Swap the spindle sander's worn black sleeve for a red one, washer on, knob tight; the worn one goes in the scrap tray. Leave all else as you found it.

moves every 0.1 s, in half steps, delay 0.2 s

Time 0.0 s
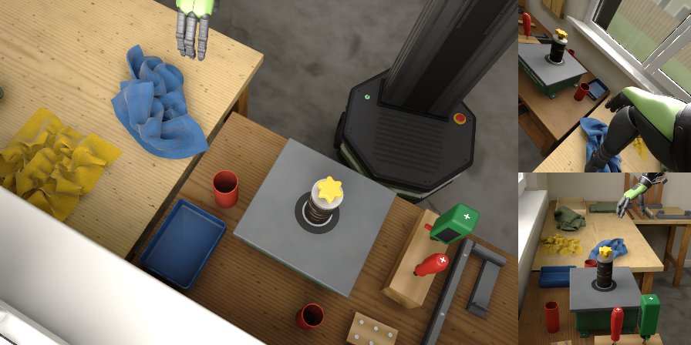C568 R484677397500600500476500403096t515488623i521606624m504606625r487607622e534585454

hold
Rm500498500
Ri498500500m500481499r500489501
Ri496500500m500456485r500458494
Ri495500500m502444462r502436467
Rm502457456r503448447
Ri498500500m502481468r502476456
Rr501496478
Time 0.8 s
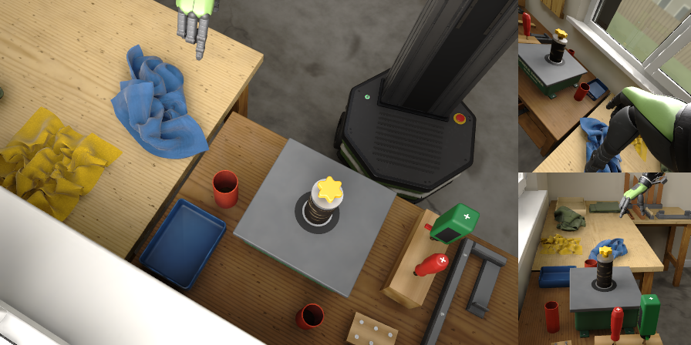C568 R484677397500600500476500403077t515488623i517605624m505553601r488551604e534585454

Rm500499494r500499493
Rm500500495r500500495
B504500498
B514500494
R500500498 B528500488
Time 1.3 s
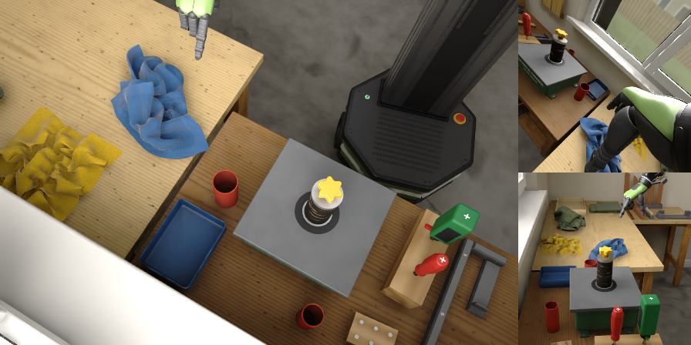C568 R484677397500600500476500403072t515488623i516605624m506543575r490540567e534585454

B542499482
B553499477
R498504494 B561499475
B564499474
B563498472
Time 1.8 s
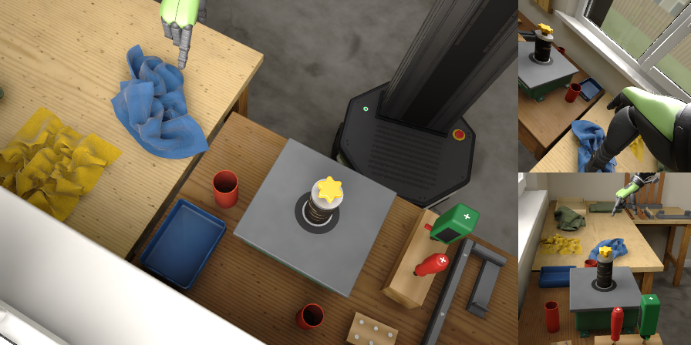C568 R476676389500600500471500404072t515488623i516605624m506544574r490540566e530585445

B559498474
B552499479
B541499485
R502498500 B528500489
B513500494
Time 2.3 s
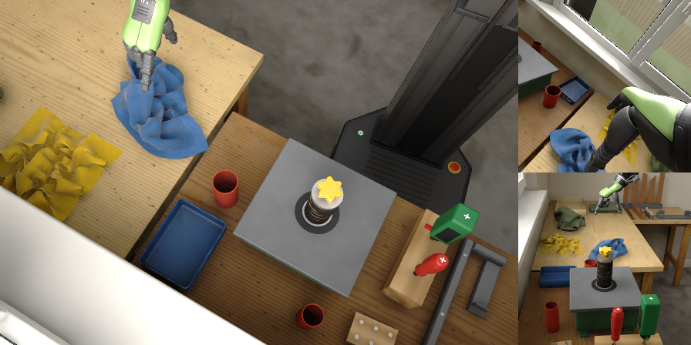C568 R462677376500600500463500407072t515488623i516605624m506544574r490540566e521585428

hold
hold
hold
hold
hold
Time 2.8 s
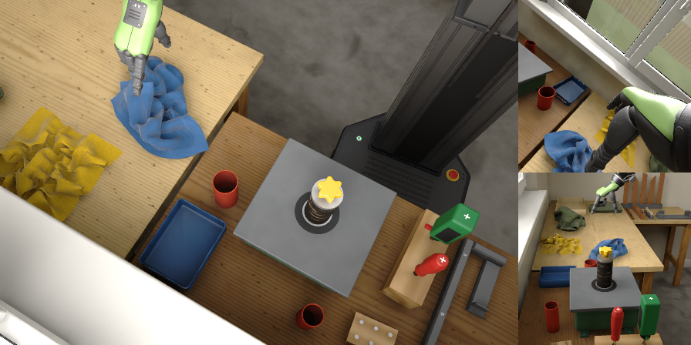C568 R460676376500600500461500408072t515488623i516605624m506544574r490540566e518585424

R511506483496504500500t500506502i499494502
R524508473490508499500t500512501i499489501
R542512457482514499500t500511501i500488501
R551514443478518501500t500511500i500489500
R562514434476522501500t500504500i501500500
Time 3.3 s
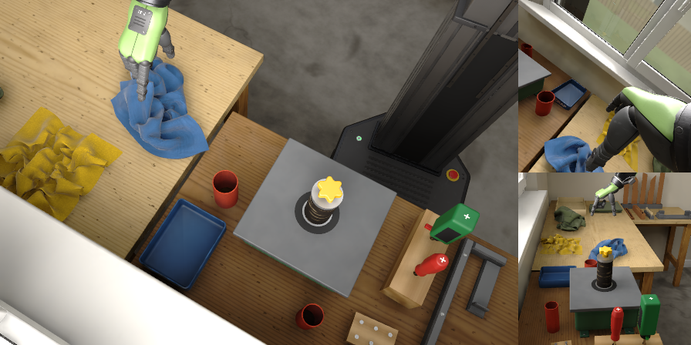C568 R463678371500600496458496410059t515496625i515597626m506544574r490540566e519585425

R568510434478524501500t500510501i500490501m500500499r500500499
R571506440478524499500t500503500i500496500m501500500
R573498446478524499500t500503500i500497500
R575494449478524499500t500502500i500498500
R577490453478526501500t500519499i501482499m500500498r500500498
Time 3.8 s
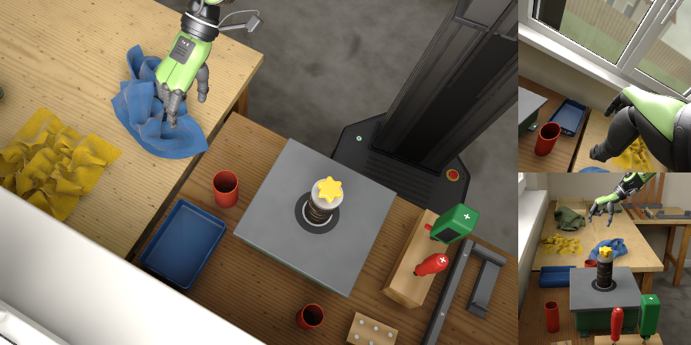C568 R479681354497597476440479423043t515507625i515586626m506544574r490540566e521592434

R578486457480526499500t500503500i500496500m499500500r500500501
R580480461482526497500t501516498i501486498m499500498r500500498
R580474463482526495500t500490500i499511500m500500501r500500501
R580472463484526493500m500500501r500500501
R582468465483526491500
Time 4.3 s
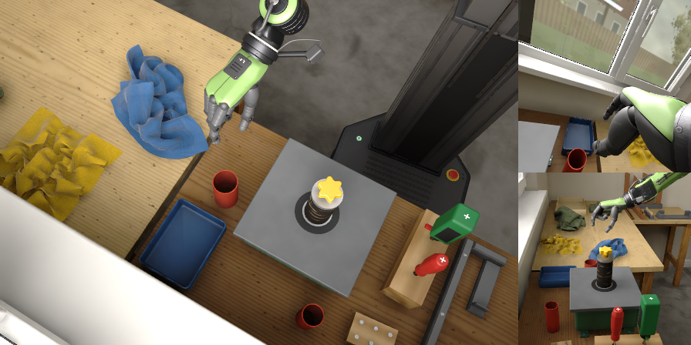C568 R499676342490591461424467443026t516519624i516574625m506544573r490540565e528610443

R582466465485526489500
R582468463487524485500
R580472461489524479500
R578480459492522474500
R574492456496518470500
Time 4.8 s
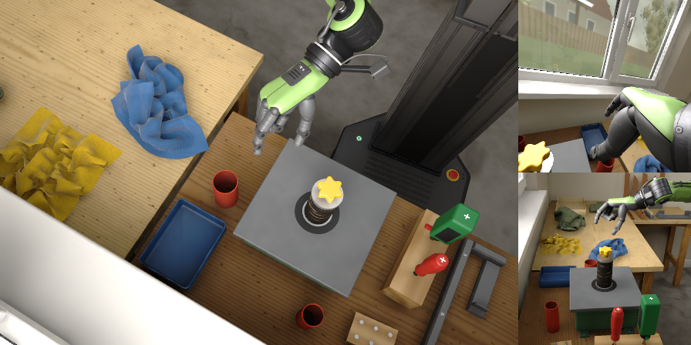C568 R520668332489587451411470466043t515507625i515586626m506544574r490540566e543640440

R563508454500512470500
R553520453502508472500
R540526460503504476500
R526526468503504482500
R513516483503502490500
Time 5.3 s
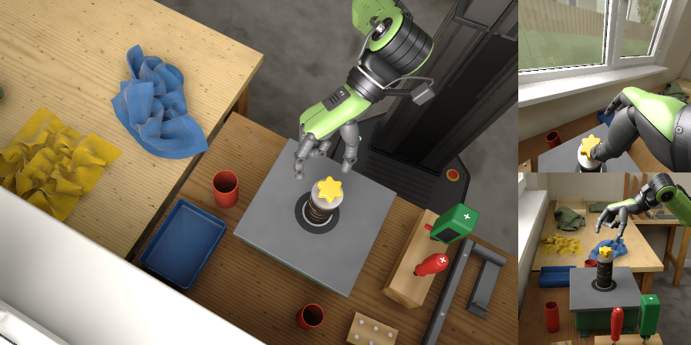C568 R537668320505587450402494479043t515507625i515586626m506544574r490540566e565664417

hold
hold
hold
hold
R499516478498496500500
R496528458500490500500
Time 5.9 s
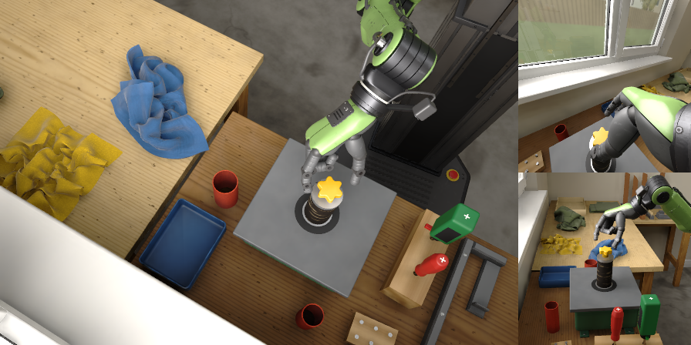C568 R539671317510587451402500480043t515507625i515586626m506544574r490540566e570667409

R485532451
R473526457500498500500
R462522474498504500500
R457516489498508500500
R454510505500512500500
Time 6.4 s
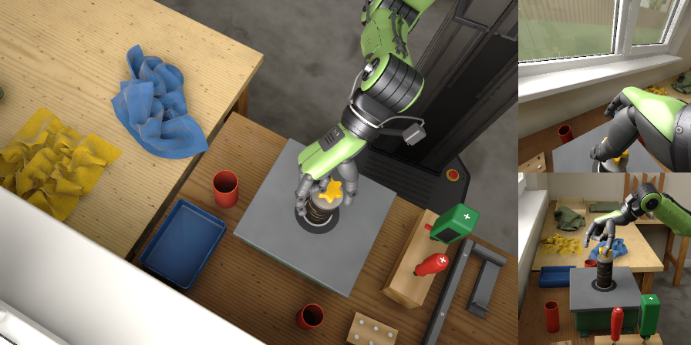C568 R536677309512587452403500476043t515507625i515586626m506544574r490540566e572668403

R457504515500514500500
R475502520
R495502518
R509500512t497500499
R516500507500496500500
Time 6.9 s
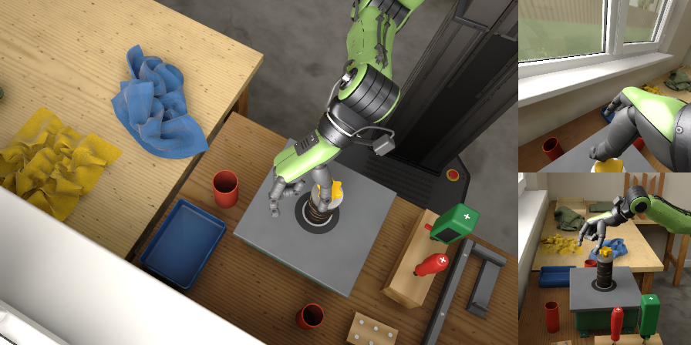C568 R527679309508587451401500485043t517507625i515586626m506544574r490540566e567666404

R524500505500494500500t493496499
R530502506500492500500t492493499
R533504512502492500500t491489500
R531504522t489488499
R524504533t487487499
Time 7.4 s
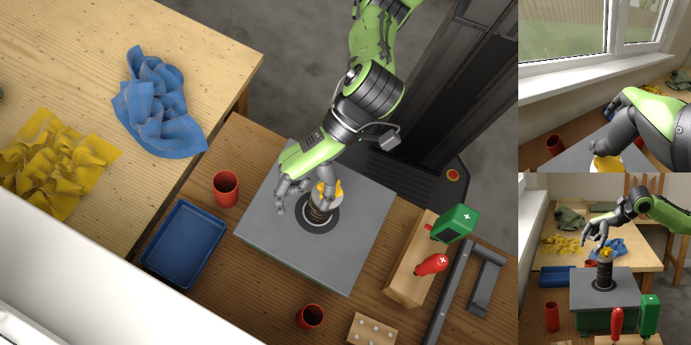C568 R530679310509586450402500482035t521515624i515586626m506544574r490540566e568667405

R514504541500500500500t485491498
R501504544500504500500t485498499
R490502539500506500500t488504499
R480502527500508500500t494507500
R475502516500510500500t498508500
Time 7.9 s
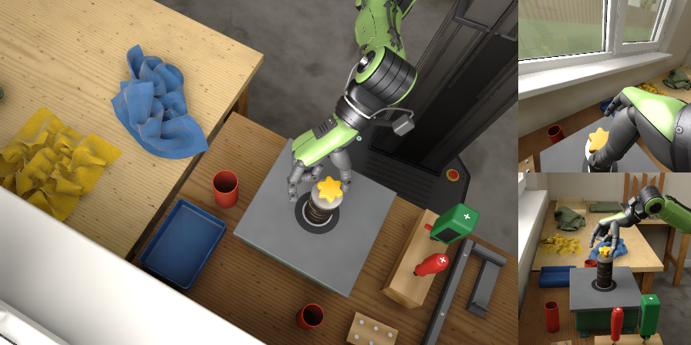C568 R534679317509587451401500483053t512497623i515586626m506544574r490540566e569667413

R470500508500510500500t502508501
R470500498500508500500t505508501
R469500486500506500500t506508501
R475500475t508508501
R486498467500498500500t509507501
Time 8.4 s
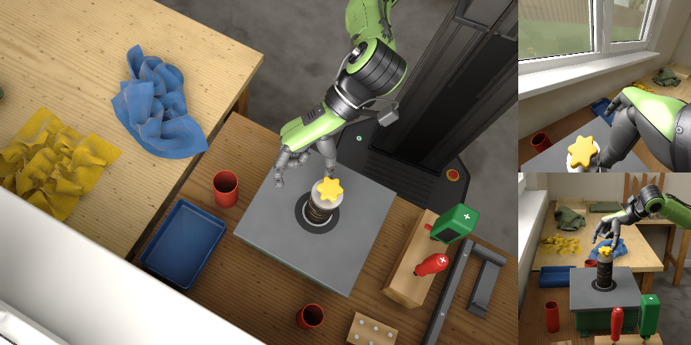C568 R528679321505587450400500491047t505503623i515586626m506544574r490540566e565664416

R498496462500494500500t509503501
R510496463500492500500t509499501
R518498467500490500500t509493501
R527500476500490500500t509487501
R531500490500490502500t504484500
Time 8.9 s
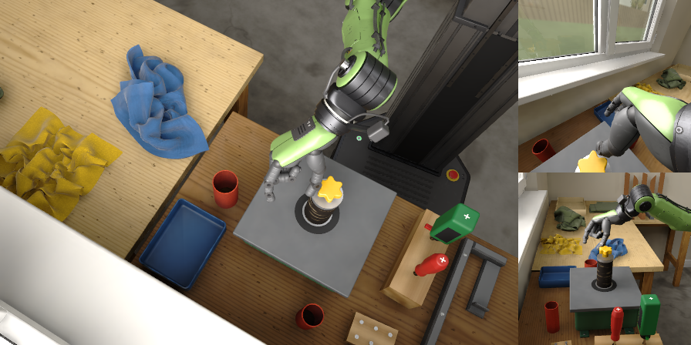C568 R525679314506587450401500488030t511520624i515586626m506544574r490540566e565665408

R532500506500492502500t500485499
R529500518500494500500t496487499
R524500527t494490499
R516502533t492493499
R504502538500502502500t491498500
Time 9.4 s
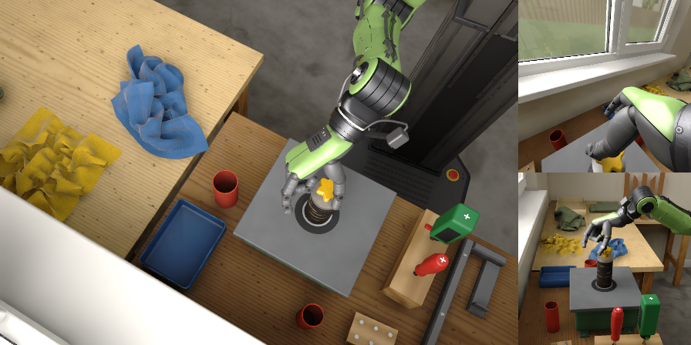C568 R533679311510587451402500481044t524506624i515586626m506544574r490540566e570667406

R494502538500506500500t491502500
R484500533500510500500t491506500
R475500523500510500500t493508500
R469502512500510500500t495510500
R466502500500510500500t499510500
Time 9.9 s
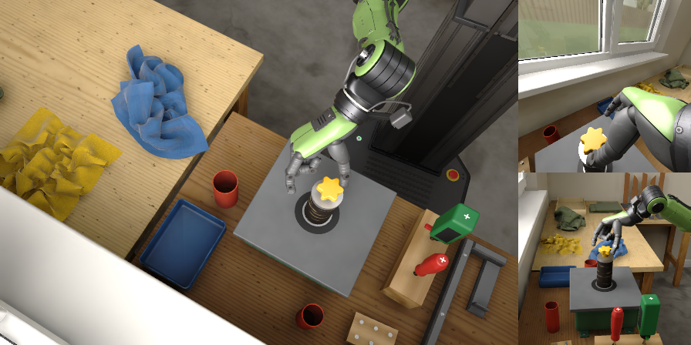C568 R533679320507587450401500485053t516497624i515586626m506544574r490540566e568666415

R467500488500508500500t502510500
R471500478t505509501
R480498469500500500500t508507501
R492498464500496500500t509504501
R504496464500492500500t508500501
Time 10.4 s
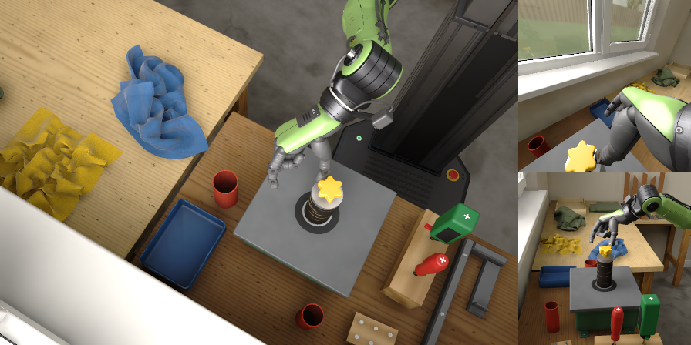C568 R526679320504587450400500492041t507509623i515586626m506544574r490540566e564664414

R512498467500492500500t509496501
R511500477t508489501
Rt505486500
Rt501484500
Rt498485500
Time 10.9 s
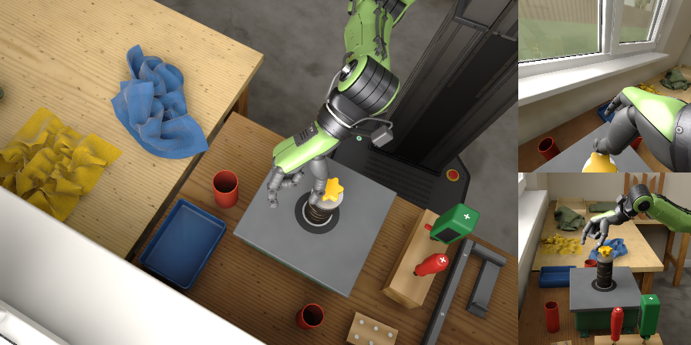C568 R526679312507587451401501486031t517519624i515586626m506544574r490540566e566666406

R500500506500498502500t496487499
R514500499500494502500t494488499
R530500496500492500500t492489499
R538502502500490500500t492488499
R537502512500490500500
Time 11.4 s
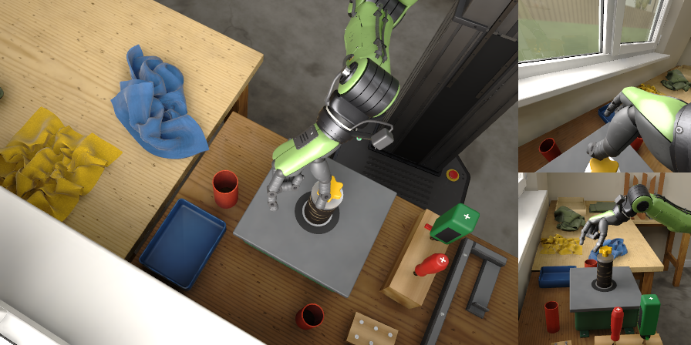C568 R527679311507587451401500485041t523510624i515586626m506544574r490540566e566666406

R529502522t491493499
R520502531t490498499
R510502535500502500500t491502500
R500502536500504500500t495506500
R490502533500508500500t496508500
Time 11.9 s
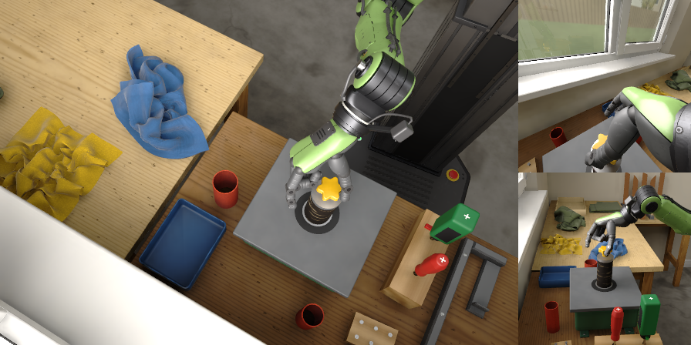C568 R534678314510586451402500481053t519497623i515586626m506544574r490540566e570667409

R480502527502510500500t497510500
R471502518502510500500t498511500
R464502506500510500500t500512500
R463502492500508500500t503510500
R467500482500506500500t506509500
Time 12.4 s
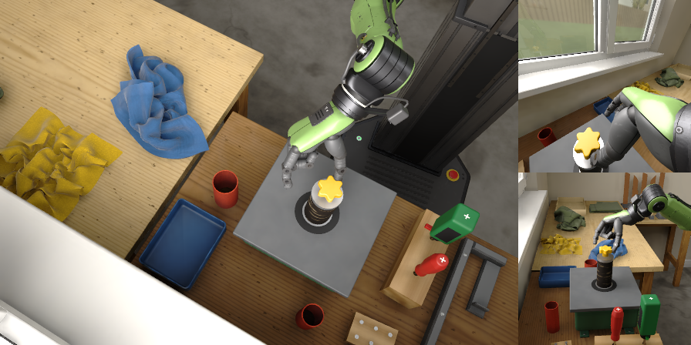C568 R531678322506587451401500488049t511501623i515586626m506544574r490540566e566665416

R476498471t508507501
R486496465498498500500t510503501
R500494464498494502500t509501501
R510498465500492500500t508497501
R520500469500490500500t507492501
